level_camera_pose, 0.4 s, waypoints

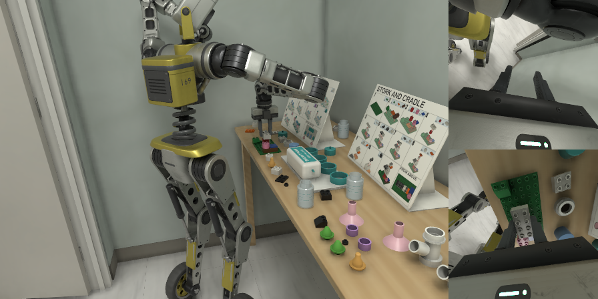R 144 482 1420, 0 100 0, 99 0 14, 30. L -216 200 1496, -61 78 -12, -63 -39 67, 46. Base. Camera 552, -3 36 93, 100 9 0
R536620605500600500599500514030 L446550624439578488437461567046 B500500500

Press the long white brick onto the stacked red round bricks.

R536620605500600500599500513046 L446550624439578489437461567046
